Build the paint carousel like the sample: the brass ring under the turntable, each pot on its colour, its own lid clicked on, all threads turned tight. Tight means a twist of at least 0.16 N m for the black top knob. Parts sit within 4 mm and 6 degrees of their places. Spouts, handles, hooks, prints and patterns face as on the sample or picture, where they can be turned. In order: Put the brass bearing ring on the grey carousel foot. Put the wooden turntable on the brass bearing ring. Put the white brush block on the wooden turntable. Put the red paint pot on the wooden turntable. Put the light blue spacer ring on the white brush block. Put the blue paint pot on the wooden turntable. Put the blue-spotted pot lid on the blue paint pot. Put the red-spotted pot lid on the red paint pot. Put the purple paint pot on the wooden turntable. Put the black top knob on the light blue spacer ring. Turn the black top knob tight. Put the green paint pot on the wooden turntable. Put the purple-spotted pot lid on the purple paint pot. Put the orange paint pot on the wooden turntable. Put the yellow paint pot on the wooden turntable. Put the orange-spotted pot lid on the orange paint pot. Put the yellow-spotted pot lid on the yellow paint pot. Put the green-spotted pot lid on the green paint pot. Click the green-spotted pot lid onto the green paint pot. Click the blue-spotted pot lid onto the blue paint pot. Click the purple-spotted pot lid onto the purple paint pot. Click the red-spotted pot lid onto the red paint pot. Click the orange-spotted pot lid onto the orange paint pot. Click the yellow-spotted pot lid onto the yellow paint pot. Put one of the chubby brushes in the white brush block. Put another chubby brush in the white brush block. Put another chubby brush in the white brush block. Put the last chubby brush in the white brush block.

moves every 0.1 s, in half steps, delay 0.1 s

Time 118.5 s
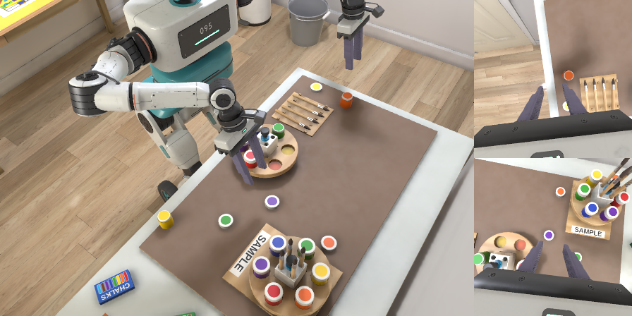C551 R501720415527594480442500419053e407650424 L585721528514598490441500419049e562666608

R506512498502502504504 L497510488500502500505
R512526497505504508500 L494524474500506500500
R522546493511506515500 L489546453500508500500
R531562492515508519500 L486560439500512500500
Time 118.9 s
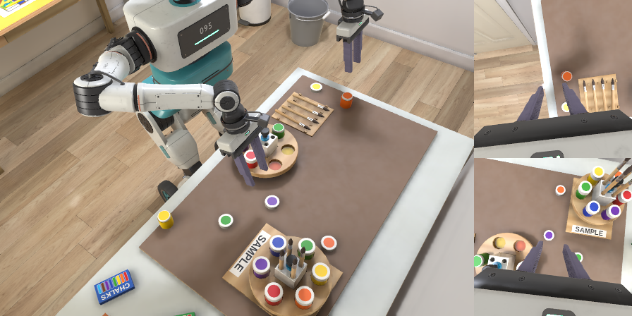C551 R502723415524595482441499420053e411651424 L584723525514598489440500420049e563666606

R535574492519510521500 L488562441500512500500
R535574492519510521500 L489556455500510500500
R528566494515508519500 L494542476498506500500
R518554495511508515500 L497528492
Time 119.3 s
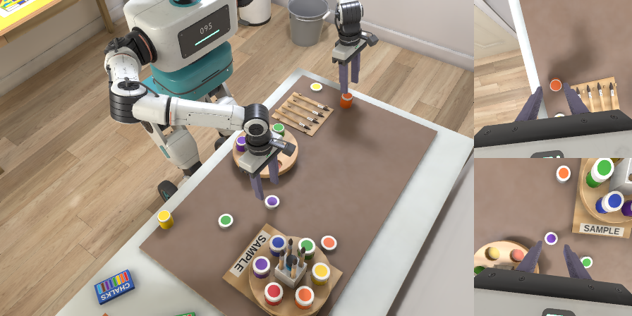C551 R509738413508600494435500424057e430659425 L581736513513599489434501425054e566669595

R508538499505504508500 L500514500
R502524498502502502500
R500510498
R500502498
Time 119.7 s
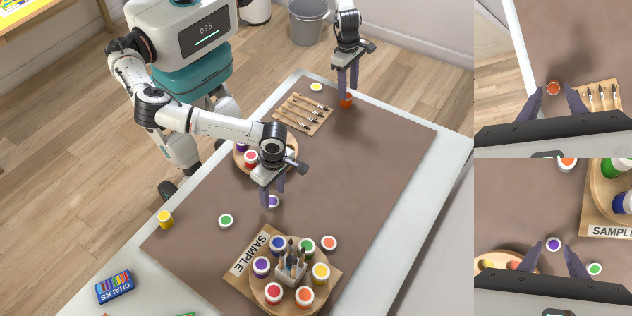C551 R511747413500600500433500426057e439666428 L581740512513598488433500426054e566670595

R500500500500500500500
hold
hold
R500514500
R500526498
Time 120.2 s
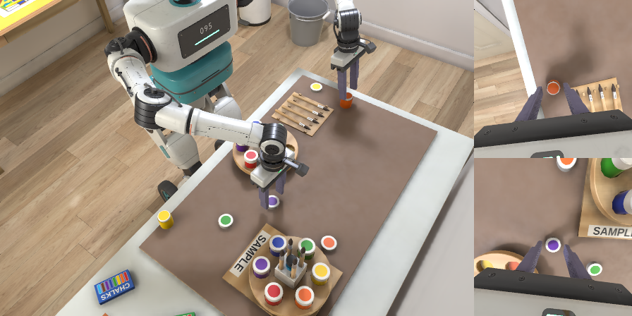C551 R511748412500600500433500426057e439666428 L581740512513598488433500426054e566670595

R500526498
R500518500
R500510502
hold
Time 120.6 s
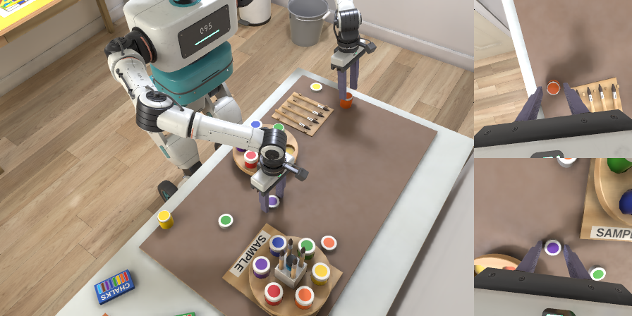C551 R511753412500600500432500426057e440669428 L581740512513598488433500426054e566670595

hold
R500500500500500500460
R500500500500500500460
R500500500500500500460
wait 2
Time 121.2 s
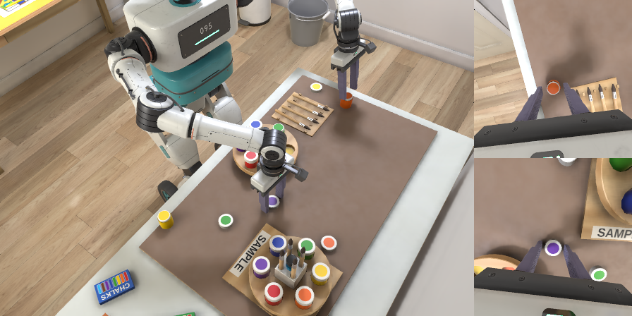C551 R511753412500600500433500426053e440669428 L581740512513598488433500426054e566670595

R500500500500500500460
R500498500500500500490
R500484500500500500490
R500466502500500500490e496474504
R493440512500502500500
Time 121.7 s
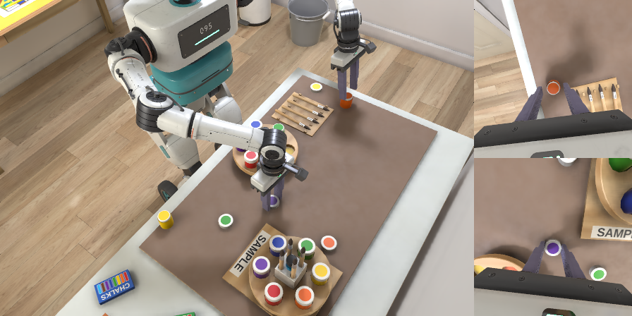C551 R511752412500600500433500426042e440669428 L581740512513598488433500426054e566670595

R488422525
R477422547500504500500
R468434566
R463448580502502502500
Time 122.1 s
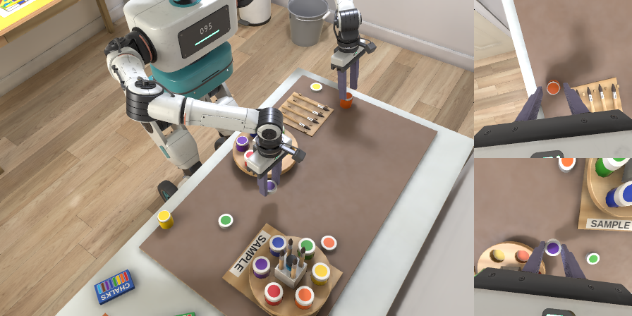C551 R509737418500600499431500427042e434659427 L581740512513598488433500426054e566670595

R458460585502504502500
R458472589e466464502
R458480593502504500500e472466504
R456488593e480474505 L500500500
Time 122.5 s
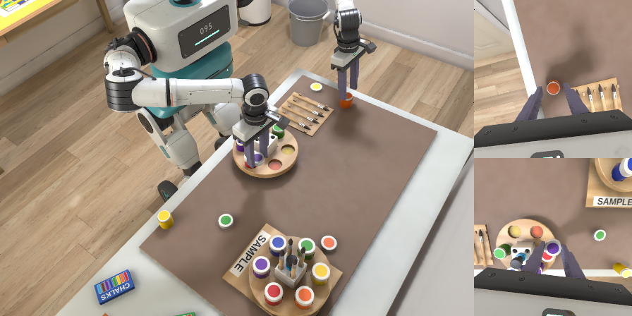C551 R500728436501600499430500429042e426650427 L581740512513598488433500426054e566670595

R458496589502504502500e486480505
R465512574e496490504
R474526554502502500500e502500502
R488528529502502500500
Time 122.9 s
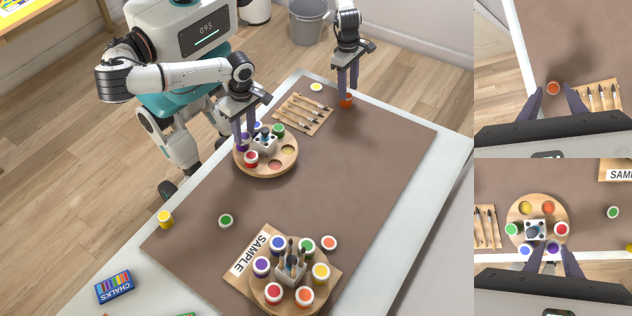C551 R491727455500600499428499431042e423645429 L581740512513598488433500426054e566670595

R495524510
R500514500
hold
R500500500
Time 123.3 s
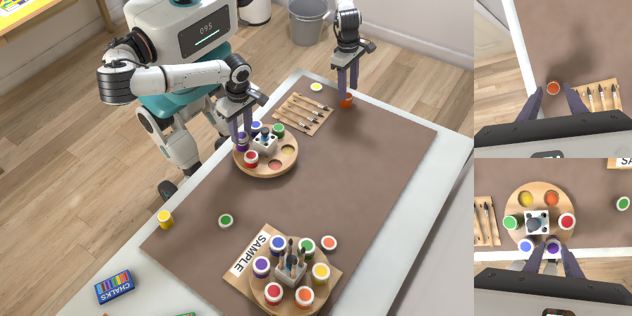C551 R490732459500600500427500432042e424646428 L581740512513598488433500426054e566670595

hold
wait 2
R502506500
R502512500 L500504500
R500514500 L500524498502502500500
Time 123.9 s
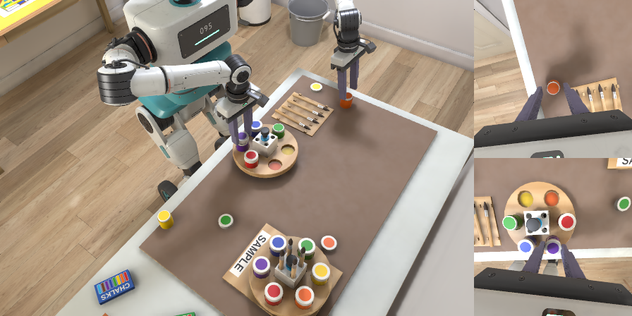C551 R490733459500600500427500432042e424647428 L581740512513598488433500426054e566670595

R500512500 L500544498
R500510498 L500542500
R500508500 L500526500e500500502
R500506500
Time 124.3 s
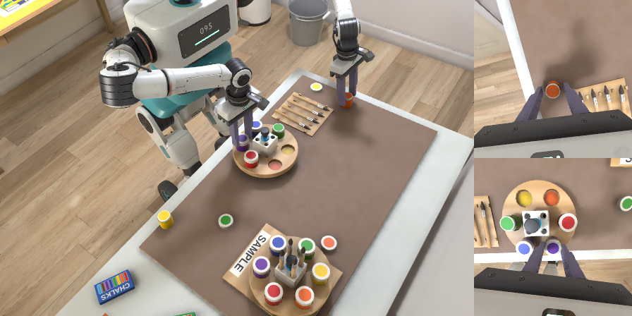C551 R490735459500600500427500431042e424648428 L581748512513599489432500427054e566672594

hold
hold
R500500500500500500510 L500502500500500500460
L500502500500500500460
L500500500500500500460
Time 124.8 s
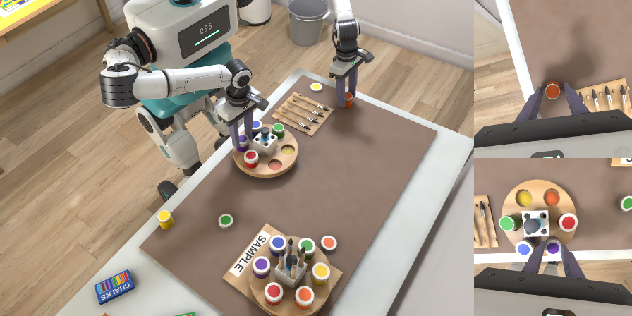C551 R490736459500600500427500431042e425648428 L581749512513599489432500427054e566672594

hold
L500500500500500500460
L500500500500500500490
R500498500 L500498500500500500490
R498486500 L498484498500500500490
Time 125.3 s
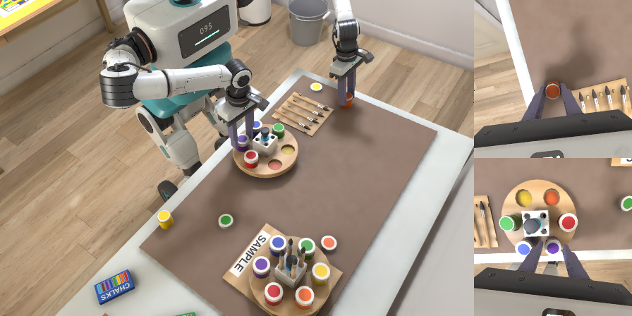C551 R490736459500600500427500431052e424648428 L581749512513599489432500427038e566672594

R494472494 L493470491500502500500
R474472470500502500500 L470464468500506500500
R454480445e431498485 L450466445500510500500
R438492432502502500500e415506484 L437472430500512500500
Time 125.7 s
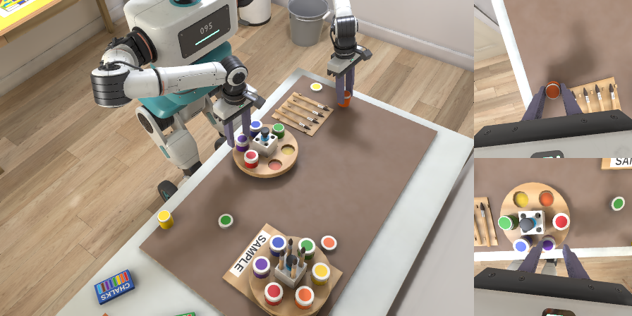C551 R486731455500600500427500432052e420647427 L577742507512599488430500429038e567670591

R433500427500504500503 L433478425500512500500
R433506425 L431484423500512500500
R433508425500504502500 L429486423498514500500
R433508425500504502500 L431488423498514502500
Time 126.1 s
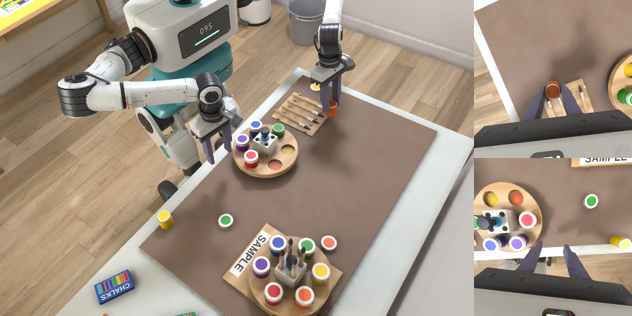C551 R471731439501600500425501434055e400651424 L561738491511599488423501436038e567667575

R433508425e424526503 L431488423500512502500e480484416
R433510425500504500500e427524509 L431488423500512500500
R433510425 L431488421498512500500
R433510423498504502500 L431488423498514500500
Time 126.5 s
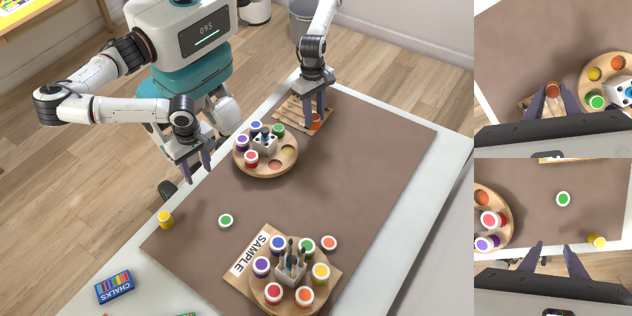C551 R454733420501600501423501436055e379660425 L544735472510599486417500444038e561663552

R435510425498504502500 L431488423498514500500
R435512427 L429488423498512500500
R439516430500504502500 L429488423500512500500
R448518440 L431490423500512500500
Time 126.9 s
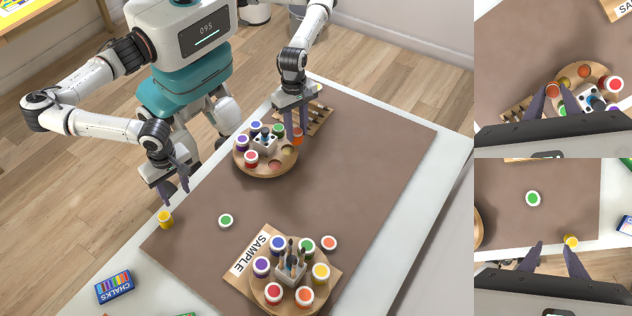C551 R442735406501600501422501438055e371665428 L530733457508599486412500452038e553663539

R459520453 L435494425498512500500
R476520472498502500500 L444500436498512500500
R489518489 L455506451498510500500
R496512498 L474516472
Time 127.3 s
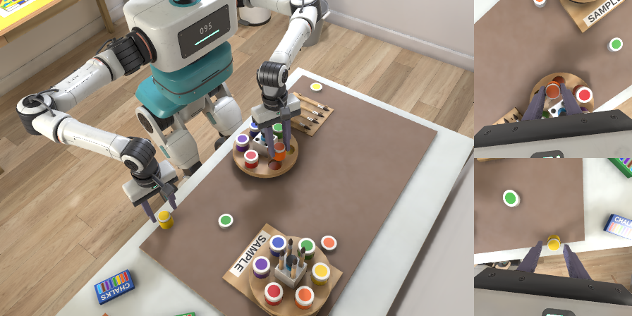C551 R434740397500600501421501439055e366669429 L517732442507599485408500460038e540664523

L491520489
L500514498
hold
hold
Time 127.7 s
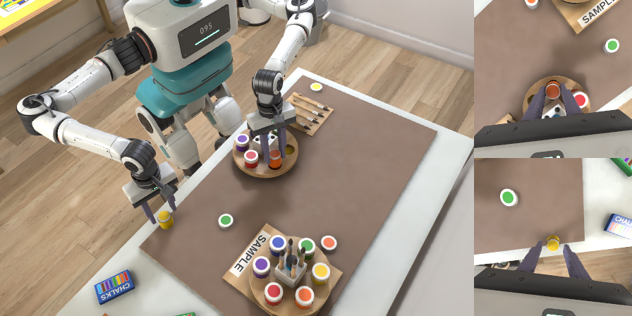C551 R434741397500600500421500439055e366670429 L515735440507599484408500461038e537666520

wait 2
L502504500
R500504500 L502510498
R500524500 L502516498498500500500
R500542500 L500518500
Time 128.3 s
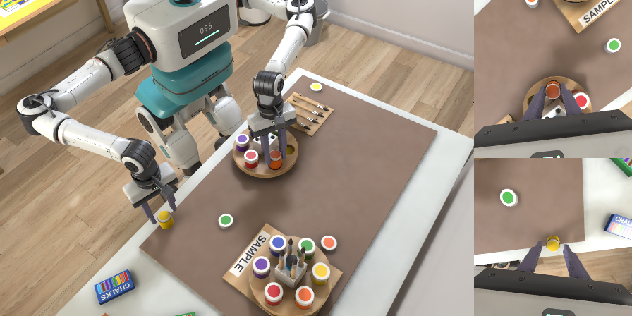C551 R434742397500600500421500439055e366670429 L515737440507599484408500461038e537667520

R500540500 L500518500
R500524500 L502516500
R500510500
L500502500
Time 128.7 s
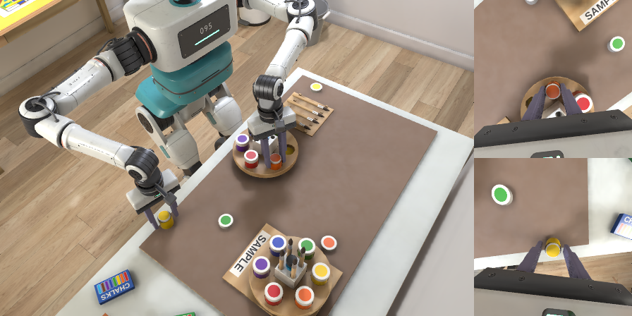C551 R434749397500600500421500439055e367671429 L515741440507598484408500461038e538669520

hold
R500500500498500500460 L500500500500500500511
R500500500498500500460
R500500500500500500460
hold
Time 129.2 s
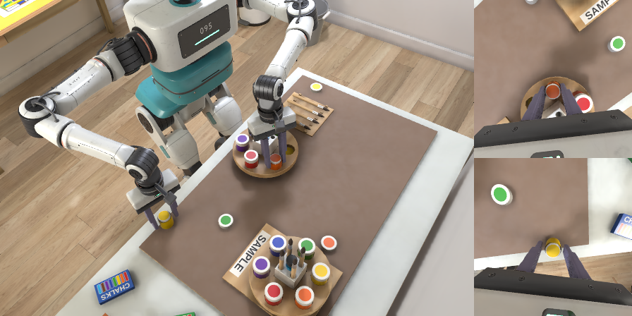C551 R434749397500600499421500439055e366671429 L515741440507598484408500461038e538669520

R500500500500498500460
R500500500500498500490
R500500500500500500490
R500500500500500500490
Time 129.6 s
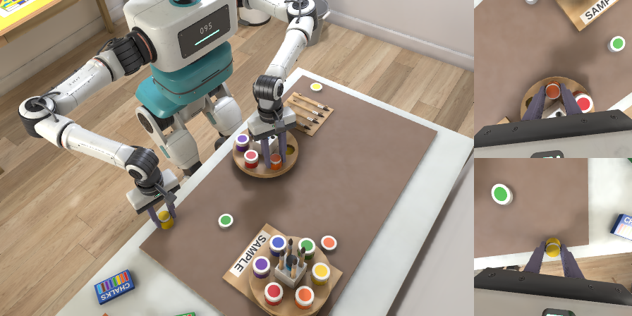C551 R434749397500600500421500439039e366671429 L515741440507598484408500461040e538669520

R500498502 L500498500
R502484502 L500484500
R510470505 L502466502
R533460520500502500500 L511446517
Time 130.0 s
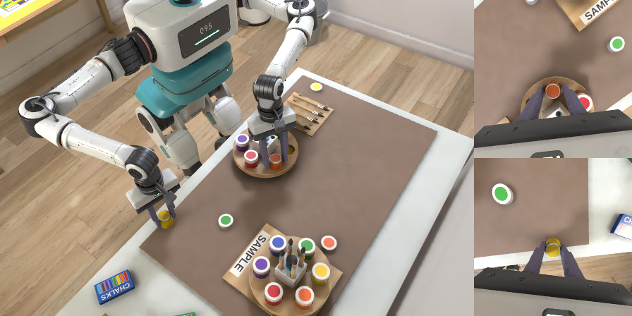C551 R434748397500600500421500439039e366671429 L515739440507598484408500461049e538668520

R560458538 L524434534
R575462549500502502500 L540442555
R581468552 L551460572e554468566
R583472552 L557474582
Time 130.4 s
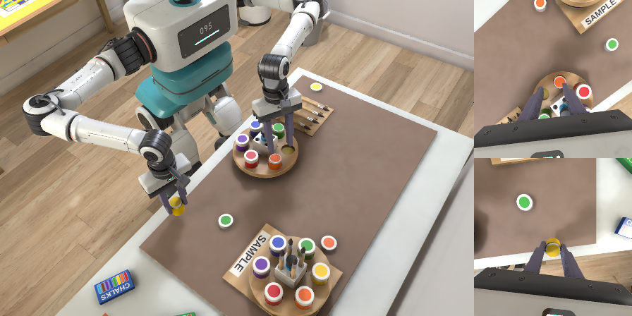C551 R445739405500600499420499440039e374666426 L520727447507598483408500461049e544662527

R583474554502502498500e569466487 L559482584
R585474554e575464491 L560488584
R585474554500502498500e578466495 L560490584
R583474554e580470499 L558490586
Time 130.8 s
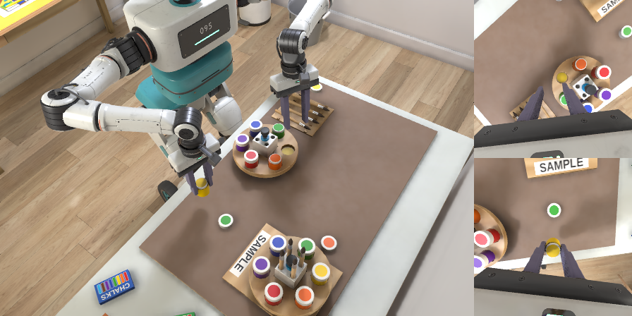C551 R464733416499600500420500440039e390659423 L533722465507598483408500461049e556658546

R583474554500502500500e582472503 L558490586
R585476554e584476508 L560490584
R585476554500502498500e583478514 L560492584
R585476552500502498500e583478520 L559494582
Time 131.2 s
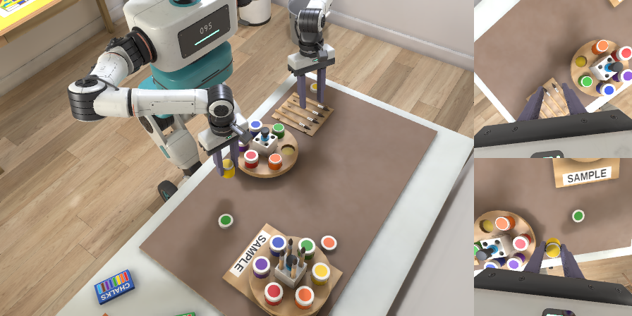C551 R482728428499600500419499442039e408652423 L546720484507598483408500461049e564659567

R585474552500502498500 L557496580
R585476554 L551500570
R583478554500502498500 L540504557502500500500
R583486554 L528508538
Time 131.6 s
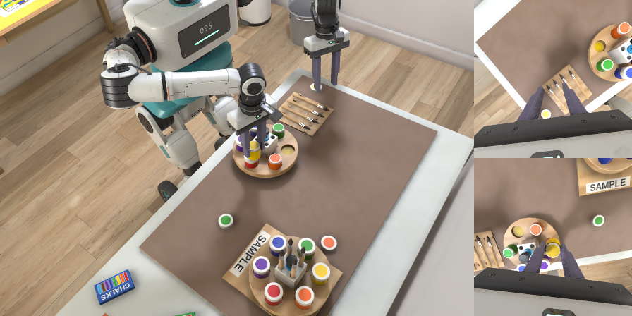C551 R501722440499600500418500443039e427649428 L559719501507598483408499461049e566662586

R585496554500502500500 L515512521
R579522549e579510545 L507510511
R567544543498502498500
R542556525
